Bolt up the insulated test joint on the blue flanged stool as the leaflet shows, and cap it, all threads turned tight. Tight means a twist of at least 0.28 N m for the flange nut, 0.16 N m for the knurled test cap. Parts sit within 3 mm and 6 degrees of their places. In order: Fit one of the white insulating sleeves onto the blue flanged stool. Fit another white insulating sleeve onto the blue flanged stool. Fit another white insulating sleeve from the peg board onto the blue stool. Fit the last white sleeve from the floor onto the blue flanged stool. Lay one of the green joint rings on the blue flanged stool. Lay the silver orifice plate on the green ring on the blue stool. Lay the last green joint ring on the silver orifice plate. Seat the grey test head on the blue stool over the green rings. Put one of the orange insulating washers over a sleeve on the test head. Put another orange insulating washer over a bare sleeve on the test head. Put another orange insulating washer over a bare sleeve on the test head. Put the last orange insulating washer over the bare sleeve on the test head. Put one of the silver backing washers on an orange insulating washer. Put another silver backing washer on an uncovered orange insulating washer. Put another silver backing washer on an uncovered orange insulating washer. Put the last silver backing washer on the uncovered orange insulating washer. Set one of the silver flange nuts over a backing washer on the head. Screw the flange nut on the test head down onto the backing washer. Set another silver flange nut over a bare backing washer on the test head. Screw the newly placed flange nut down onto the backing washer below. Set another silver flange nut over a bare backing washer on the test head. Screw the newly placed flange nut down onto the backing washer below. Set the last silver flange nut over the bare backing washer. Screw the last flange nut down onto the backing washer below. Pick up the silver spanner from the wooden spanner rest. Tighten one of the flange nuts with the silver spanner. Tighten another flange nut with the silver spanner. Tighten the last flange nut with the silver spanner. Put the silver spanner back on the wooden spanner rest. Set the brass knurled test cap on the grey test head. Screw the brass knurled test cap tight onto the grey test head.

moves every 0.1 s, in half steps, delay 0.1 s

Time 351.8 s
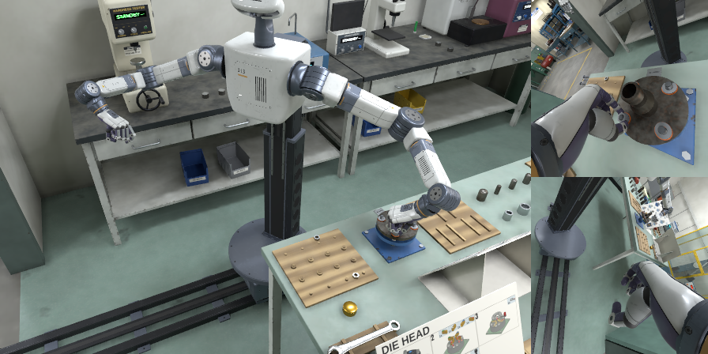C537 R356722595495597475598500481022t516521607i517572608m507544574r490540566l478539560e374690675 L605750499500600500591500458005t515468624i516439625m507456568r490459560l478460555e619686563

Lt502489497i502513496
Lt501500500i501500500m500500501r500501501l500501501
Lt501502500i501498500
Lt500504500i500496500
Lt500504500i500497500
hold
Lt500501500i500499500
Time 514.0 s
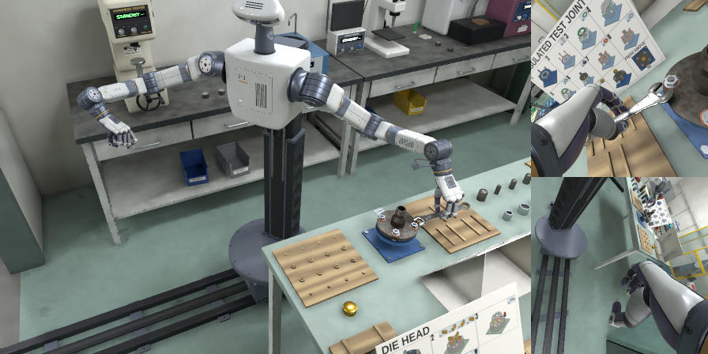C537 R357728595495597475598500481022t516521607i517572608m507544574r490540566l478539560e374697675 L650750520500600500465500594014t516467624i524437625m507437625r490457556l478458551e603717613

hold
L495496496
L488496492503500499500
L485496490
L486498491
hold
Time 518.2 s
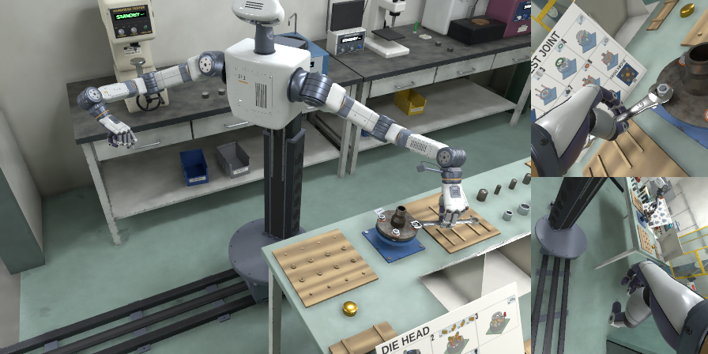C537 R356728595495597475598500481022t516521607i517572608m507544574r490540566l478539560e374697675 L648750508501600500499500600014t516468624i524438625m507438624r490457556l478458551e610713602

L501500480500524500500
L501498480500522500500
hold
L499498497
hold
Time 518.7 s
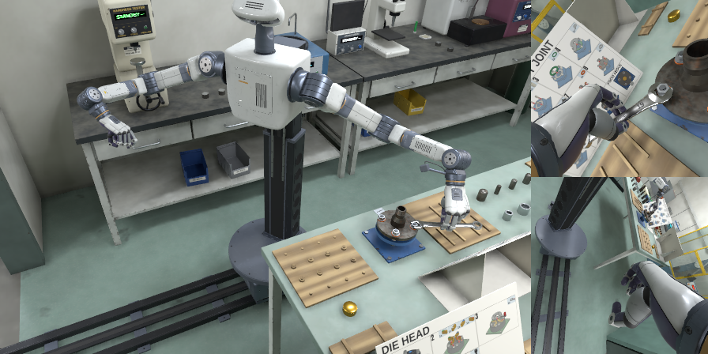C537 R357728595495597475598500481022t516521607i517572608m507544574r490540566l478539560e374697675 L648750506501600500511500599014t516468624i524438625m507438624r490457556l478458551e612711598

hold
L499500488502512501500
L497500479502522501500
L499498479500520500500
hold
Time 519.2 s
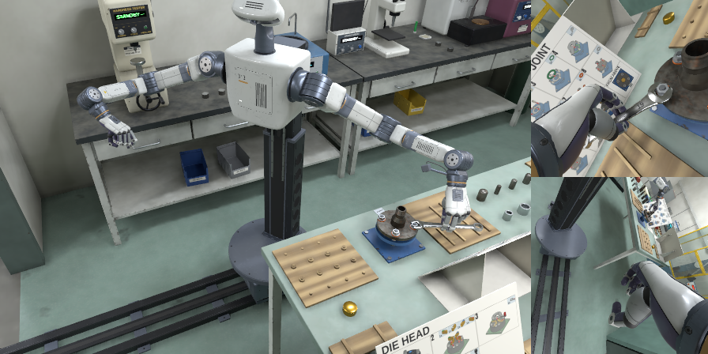C537 R357728595495597475598500481022t516521607i517572608m507544574r490540566l478539560e374697675 L648750504500600501518499598014t516468624i524438625m507438624r490457556l478458551e613710596

Lt501478492i498510496m499508497
hold
hold
L497500488500514500500
L496500480500524500500
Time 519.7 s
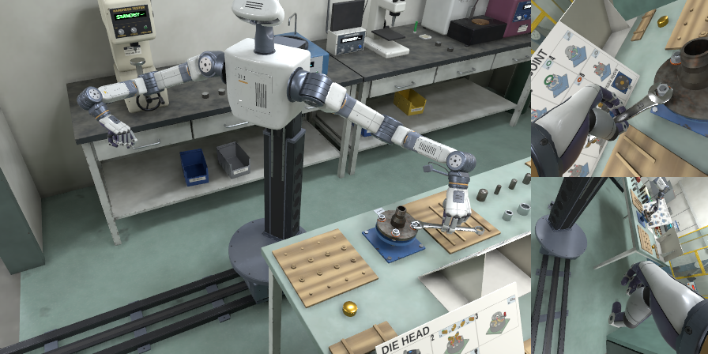C537 R356728595495597475598500480022t516521607i517572608m507544574r490540566l478539560e374697675 L648750503501600500522500598014t516468624i523438625m506438625r490457556l478458551e614709593

L496498480500520500500
hold
hold
hold
hold
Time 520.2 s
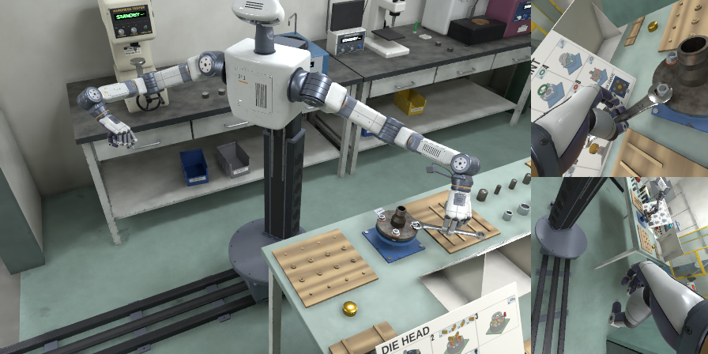C537 R357728595495597475598500481022t516521607i517572608m507544574r490540566l478539560e374697675 L647750500501600500533499595014t515468624i523438625m506438625r490457556l478458551e615708590

L496500489500514500500
L494500480500524500500
L493498481499520502500
Lt500478493
L499498497500502500500
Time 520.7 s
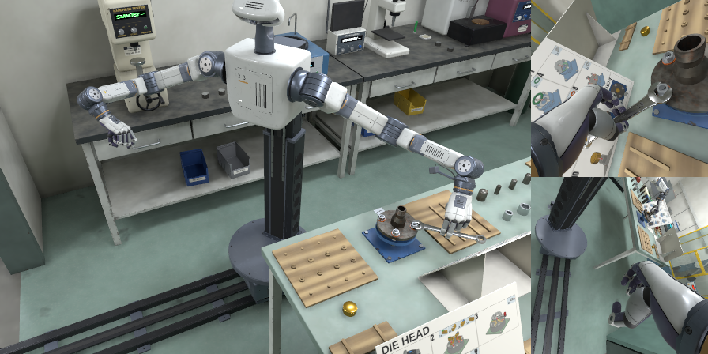C537 R357728595495597475598500481022t516521607i517572608m507544574r490540566l478539560e374697675 L646750497500600500543500590014t515468624i523438625m506438625r490457556l478458551e616707585

hold
hold
L501500503500496500500
L504500506500492500500
L505500507500492500500
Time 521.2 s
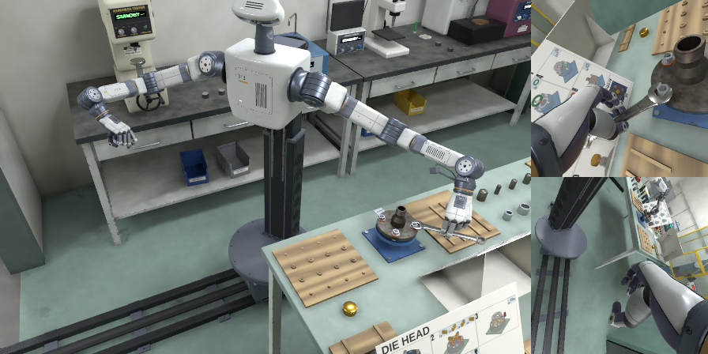C537 R357728595495597475598500480022t516521607i517572608m507544574r490540566l478539560e374697675 L646750498500600500542500591014t515468625i523438625m506438625r490457556l478458551e616707586

L509498504500494500500
L510498503500496500500
L510500503500496500500
L507500503
hold
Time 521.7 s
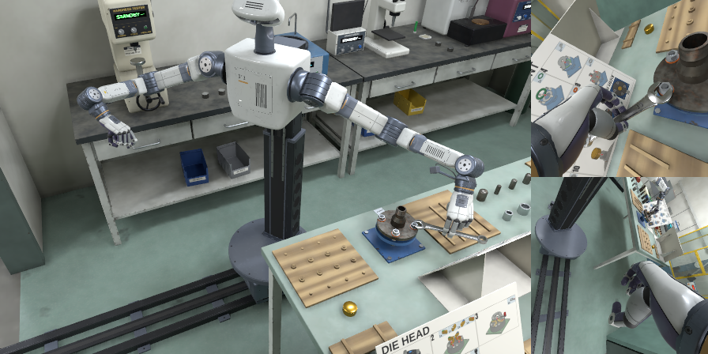C537 R357728595495597475598500480022t516521607i517572608m507544574r490540566l478539560e374697675 L648750498500600500538500593014t515467625i523438625m506438625r490457556l478458551e616707587

hold
hold
L511498501500498500500
L520498505500494500500
L521498517500484500500
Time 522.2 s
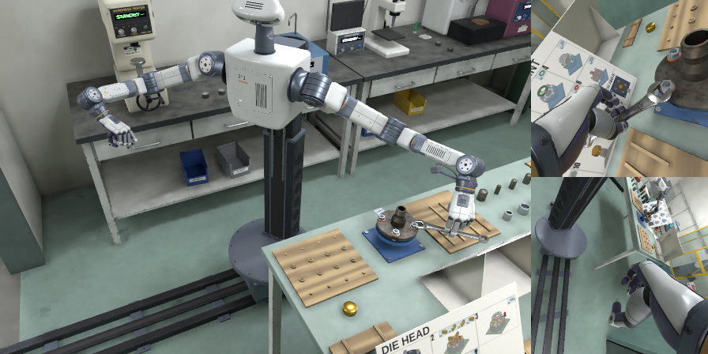C537 R357728595495597475598500481022t516521607i517572608m507544574r490540566l478539560e374697675 L651750499500600500536500593014t515467625i523438625m506438625r490457556l478458551e616707586

L513498528500472500500
L508500539500462500500
L504498542500460500500
L502498543500460500500
L498498541500460500500
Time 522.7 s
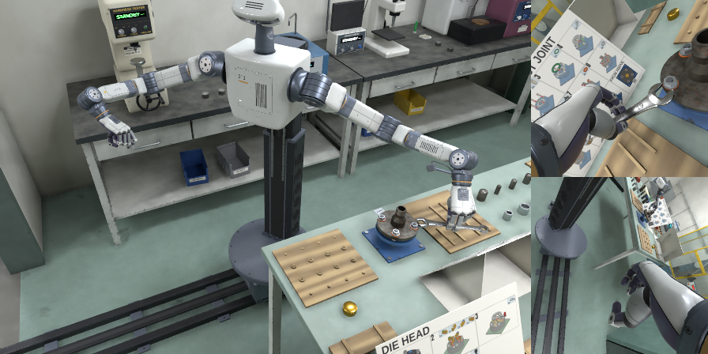C537 R357728595495597475598500480022t516521607i517572608m507544574r490540566l478539560e374697675 L653750508500600500508500600014t514467624i523438625m506437625r490457556l478458551e613710598

L494498541500460500500
L492498540500460500500
L489498541500460500500
L489500541500460500500
L485500540500460500500t503479492i499510497m499510496
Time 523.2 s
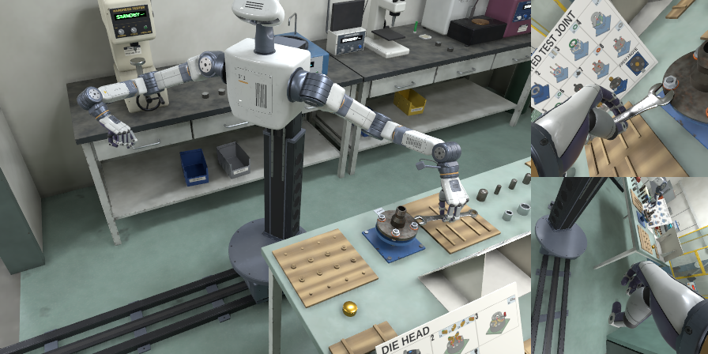C537 R357728595495597475598500480022t516521607i517572608m507544574r490540566l478539560e374697675 L651750518500600500473500596014t514467624i523438625m506437625r490457556l478458551e606715611

L483500536500460500500
L478498536500460500500
L477498533500460500500
L480498528500466500500
L486500520502476501500e483508516
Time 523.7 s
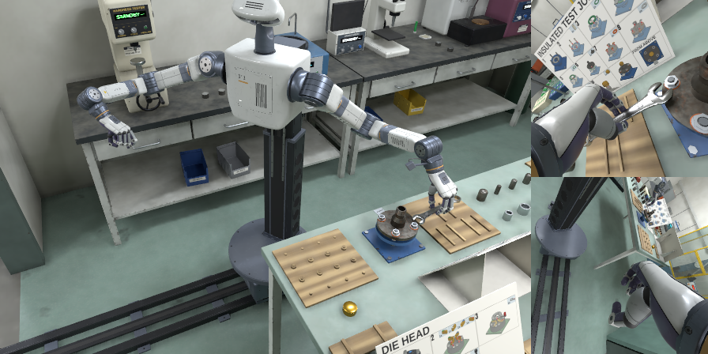C537 R357728595495597475598500480022t516521607i517572608m507544574r490540566l478539560e374697675 L647749526500600500446500584014t515467624i523437625m505437625r490457556l478458551e599719618

L492500512502488501500
hold
hold
hold
hold
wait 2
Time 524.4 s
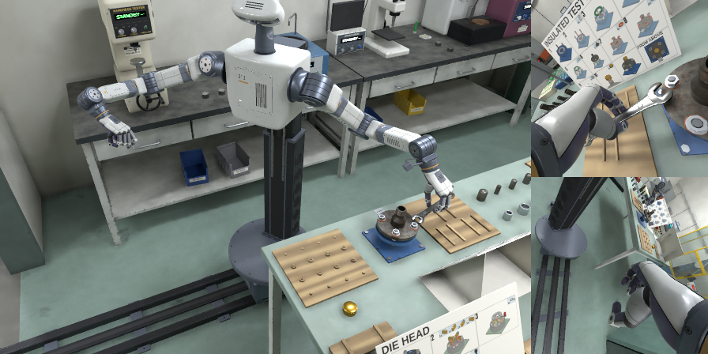C537 R357728595495597475598500481022t516521607i517572608m507544574r490540566l478539560e374697675 L645750528500600500439500579014t515467624i523437625m505437625r490457556l478458551e597720620

L494500495500498500500
L487502489500496500500
L485502486498496499500
L489500490
L494500495
hold
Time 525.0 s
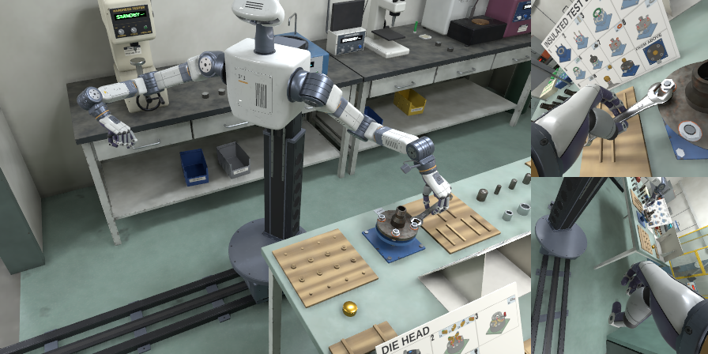C537 R357728595495597475598500481022t516521607i517572608m507544574r490540566l478539560e374697675 L643750525500600500437500578014t515467624i523437625m505437625r490457556l478458551e596722619

hold
L500498500
hold
L499498497
L496498494
L493498492
L493498492
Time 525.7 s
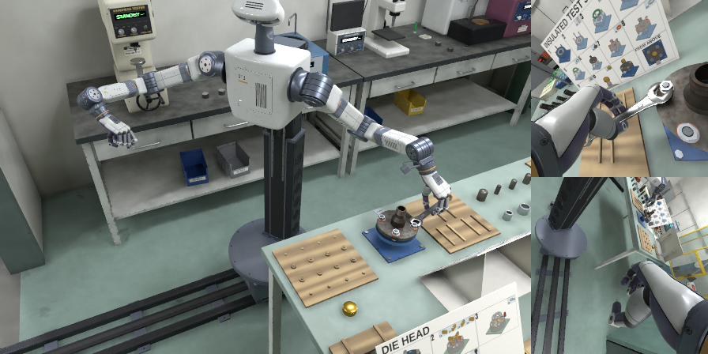C537 R357728595495597475598500481022t516521607i517572608m507544574r490540566l478539560e374697675 L643750525500600500437500578014t515467624i523437625m505437625r490457556l478458551e597722618

L495498493
hold
hold
hold
L507500490500514500500
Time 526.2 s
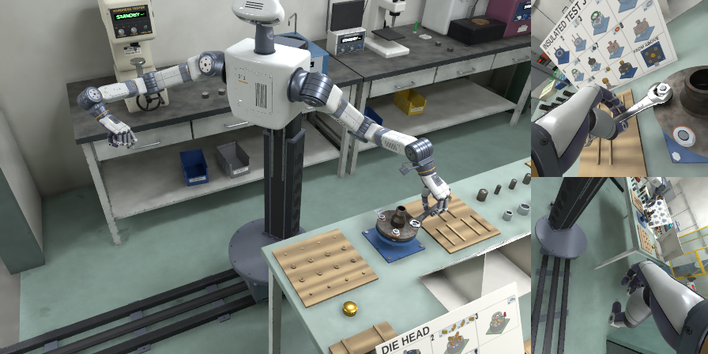C537 R357728595495597475598500481022t516521607i517572608m507544574r490540566l478539560e374697675 L642750523500600500437500578014t515467624i523437625m505437625r490457556l478458551e597722617

L513500482500526500500
L514498485500524500500
hold
hold
hold
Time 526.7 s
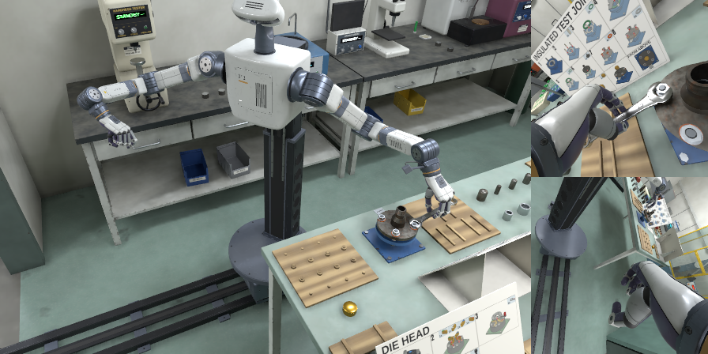C537 R356728595495597475598500480022t516521607i517572608m507544574r490540566l478539560e374697675 L643750521500600500448500586014t515467624i523438625m505438625r490457556l478458551e600719616

L507500490500512500500
L511500481500522500500
L510498483500520500500
L506498492t500478492
hold
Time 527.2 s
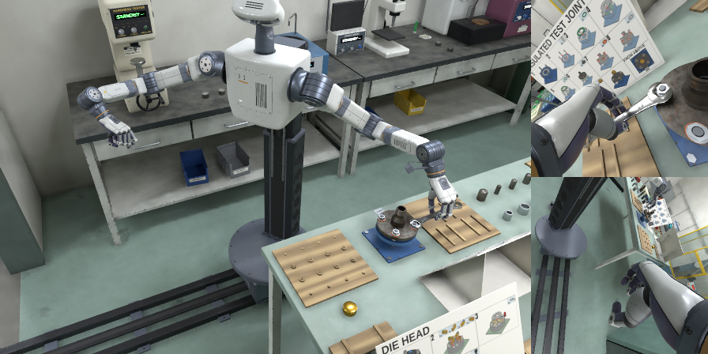C537 R357728595495597475598500481022t516521607i517572608m507544574r490540566l478539560e374697675 L645750519500600500458500591014t515468624i523438625m505438625r490457556l478458551e603717614

hold
hold
L505500489500512500500
L509500482500524500500
L509500482500522500500
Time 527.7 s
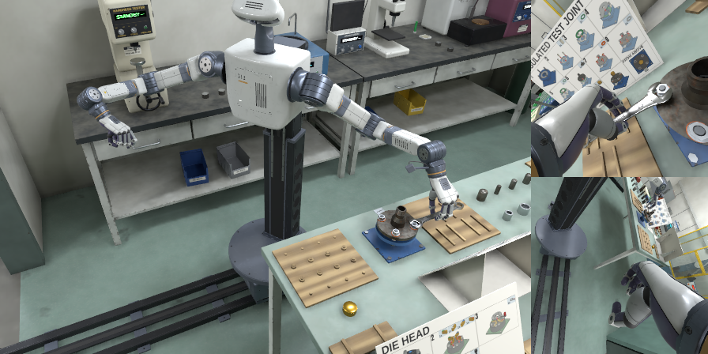C537 R356728595495597475598500481022t516521607i517572608m507544574r490540566l478539560e374697675 L646750517500600500465500594014t515467624i523438625m505438625r490457556l478458551e604716613

hold
hold
hold
L505498489500512500500
L507498481500522500500
L507498481500520500500
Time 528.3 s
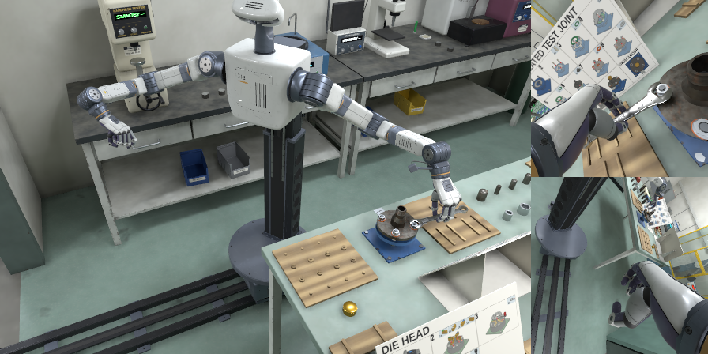C537 R356728595495597475598500481022t516521607i517572608m507544574r490540566l478539560e374697675 L646750516500600500471500596014t515468624i523438625m505438625r490457556l478458551e606715612

hold
hold
hold
L503500488500512500500
L505500480500524500500
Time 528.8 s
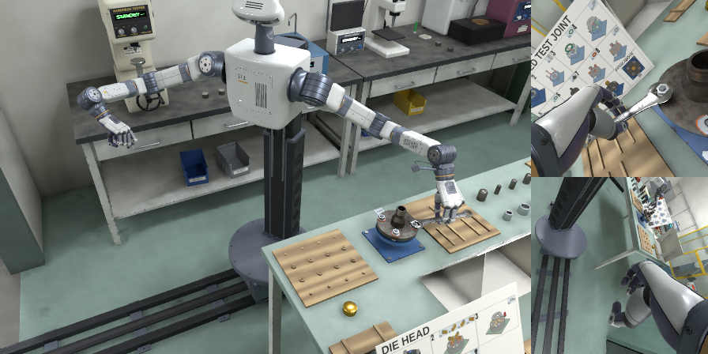C537 R356728595495597475598500481022t516521607i517572608m507544574r490540566l478539560e374697675 L647750513500600500480500598014t515467624i523438625m505438625r490457556l478458551e608713609

L505498480500522500500
hold
hold
hold
hold
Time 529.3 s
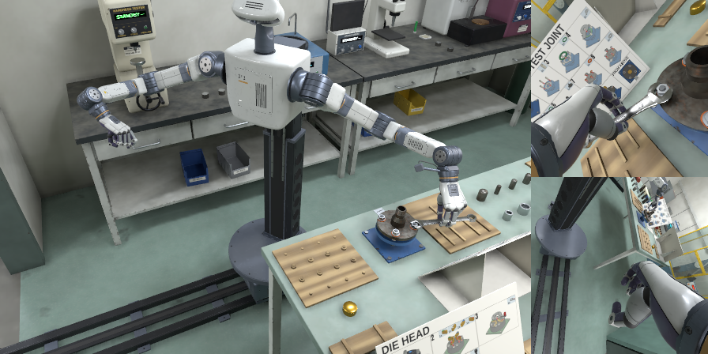C537 R356728595495597475598500481022t516521607i517572608m507544574r490540566l478539560e374697675 L648750511500600500491500600014t515467624i523438625m505438625r490457556l478458551e610712606

L502500487500512500500
L501500479500522500500
L501500479498520499500
L502498483498510499500i499508497m501505498
L502498487t498474491i499506498m501502499
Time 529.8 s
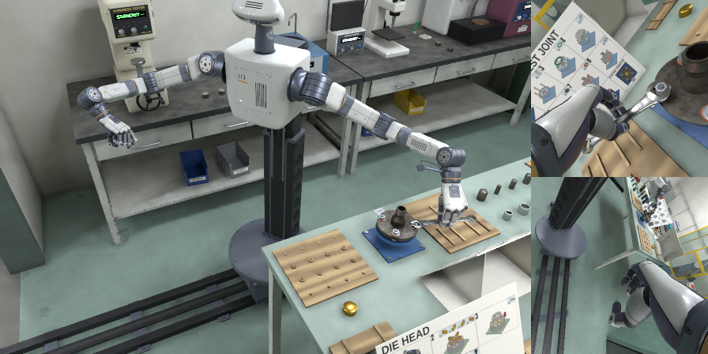C537 R356728596495597475598500481022t516521607i517572608m507544574r490540566l478539560e374697675 L648750509500600500501500600015t516471625i523441624m505442624r490457556l478458551e611711603

hold
hold
L502498492498496499500
L500500496498490499500
L498500504498484499500
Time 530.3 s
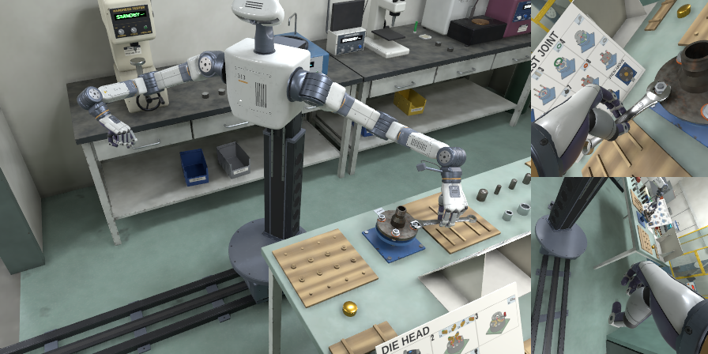C537 R356728595495597475598500480022t516521607i517572608m507544574r490540566l478539560e374697675 L648750509500600500499500600015t516471625i523440624m506441624r490457556l478458551e611711604

L499500511500480500500i500506498
L501498512500484500500t499473490
L506500512500488500500t499476491i499509497m499506498
L509500509m499508497
L509500509500496500500m499509496
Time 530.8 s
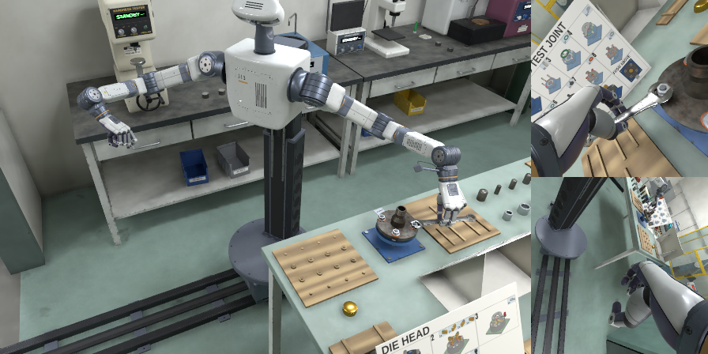C537 R356728595495597475598500480022t516521607i517572608m507544574r490540566l478539560e374697676 L648750512500600500487500599014t514467624i524437625m506437625r490457556l478458551e609712607

L508498506
L505498504500498500500
hold
Lt501479492
hold
L504498502
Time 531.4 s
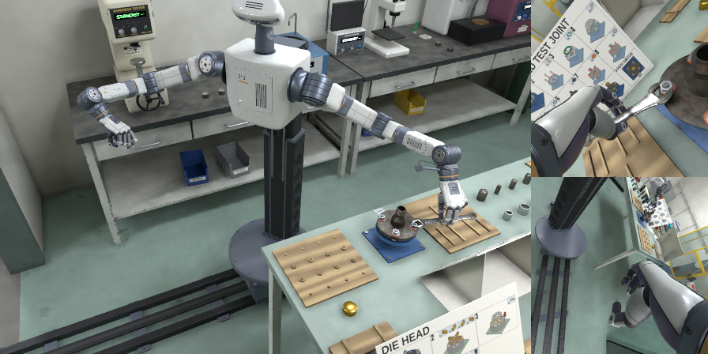C537 R357728595495597475598500481022t516521607i517572608m507544574r490540566l478539560e374697675 L649750512500600500486500599014t514467624i524437625m506437625r490457556l478458551e609712608

L513496504500502500500
L516482508
L508464511500502500500
L494460526e491508514
L480474555e472522535
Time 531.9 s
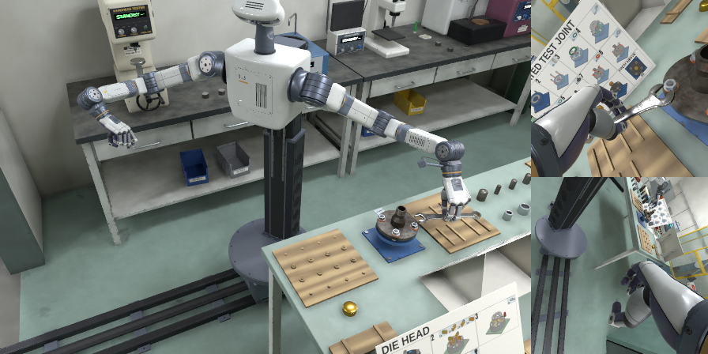C537 R357728595495597475598500481022t516521607i517572608m507544574r490540566l478539560e374697675 L652746514501600500487500599014t513467624i524438625m506437625r490457556l478458551e610711608

L472494577
L468504585500498500500t503479492m500510496
L474516568
L485534541
L494538517502498501500
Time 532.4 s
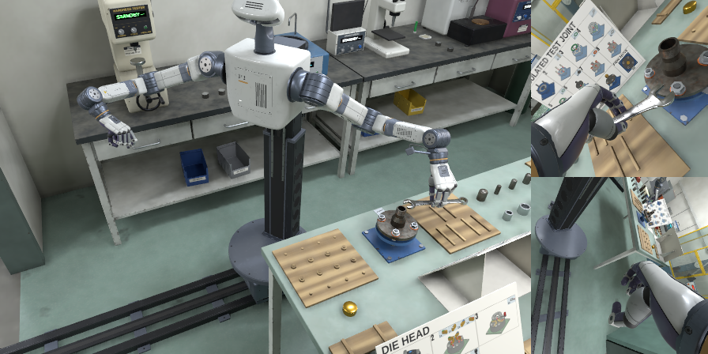C537 R356728595495597475598500480022t516521607i517572608m507544574r490540566l478539560e374697675 L645747531501600499486501599014t513467624i524438625m507437625r490457556l478458551e600716622

L497524505
Lt504479492i498511496
hold
hold
hold
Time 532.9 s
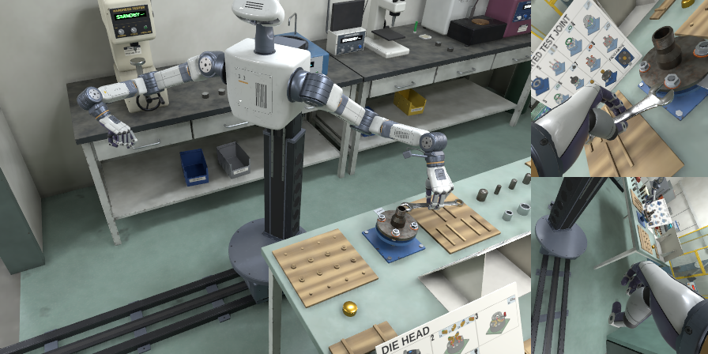C537 R357728595495597475598500481022t516521607i517572608m507544574r490540566l478539560e374697675 L645750532501600500485500599014t514467624i523438625m507437625r490457556l478458551e599717623

hold
hold
hold
L495498502499494502500
L490498502499488502500
L487500500499488502500
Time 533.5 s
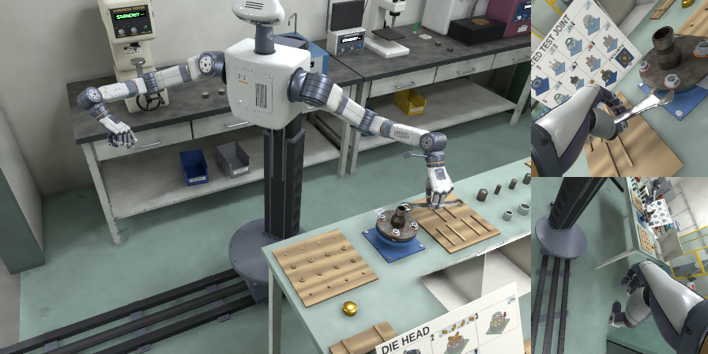C537 R357728595495597475598500481022t516521607i517572608m507544574r490540566l478539560e374697675 L644750532500600500483500598014t514467624i523438625m507437625r490457556l478458551e598717623

L487500498500492500500
L489498495t504479492m499510496
L491498496
hold
hold
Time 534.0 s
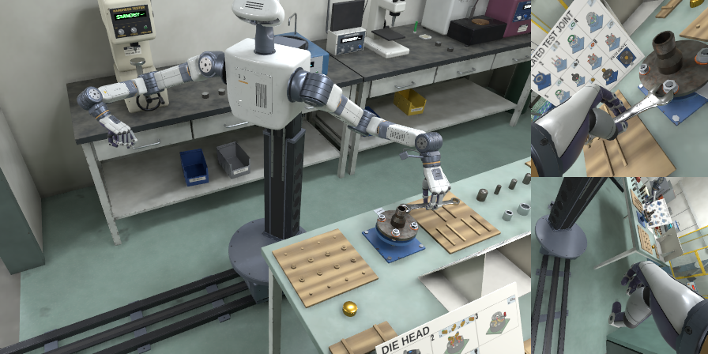C537 R357728595495597475598500481022t516521607i517572608m507544574r490540566l478539560e374697675 L642750532500600500478500597014t514467624i523438625m506437625r490457556l478458551e597718624

hold
L506498505
L517498510
L518498509
hold
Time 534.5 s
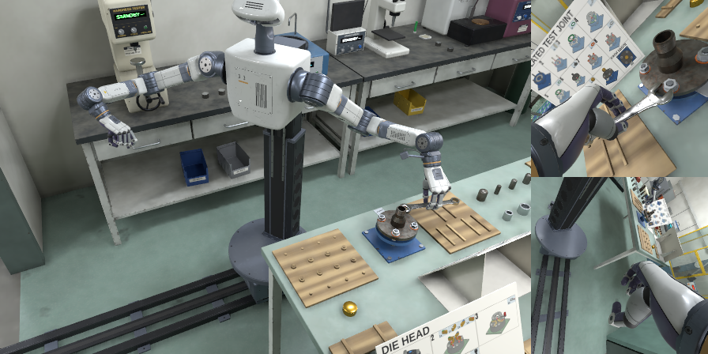C537 R356728595495597475598500480022t516521607i517572608m507544574r490540566l478539560e374697675 L644750533500600500478500597014t515467624i523438625m506437625r490457556l478458551e597718624

hold
hold
hold
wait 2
L499498497500504500500
L497498492500510500500
